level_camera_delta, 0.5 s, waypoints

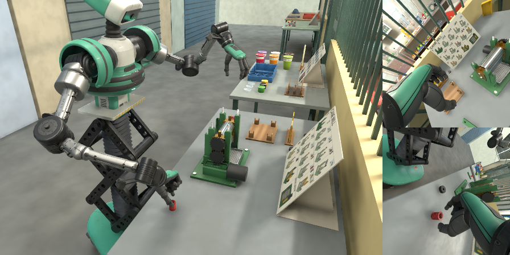R -71 658 782, 37 93 0, 2 -1 100, 25, tips 15 19 125, 15 74 126, 6 44 74, -10 40 66, -21 39 59. L 197 371 1292, 0 100 -1, -76 0 65, 62, tips 15 -8 124, 21 -85 126, 4 -86 125, -13 -86 121, -27 -88 109. Base. Camera 706, 0 44 90, 100 1 0

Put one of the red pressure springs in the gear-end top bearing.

R501525500500500500501t500500500i500500500m500500500r500500500l500500499 L500500500500500500499t500500500i500500500m500500500r500500500l500501500 B500500500
